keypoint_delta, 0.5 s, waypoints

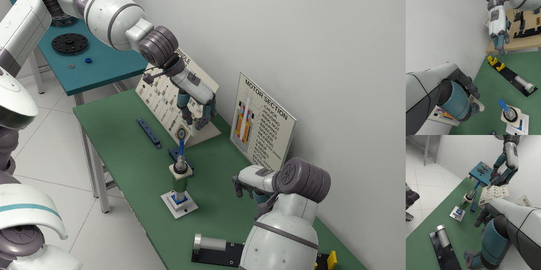R 178 860 612, -1 100 0, -50 -1 86, 41, tips 22 15 146, 22 100 148, 9 54 93. L 29 799 866, 0 100 -1, -98 1 21, 7, tips 22 -44 152, 35 -72 154, 9 -72 154. Base. Camera 1143, 5 70 71, 100 -7 0

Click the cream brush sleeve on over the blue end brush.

R500500500t500500500i500500500m500500500 L464458449506499498492499501t504472488i496516494m499513494 B500500500
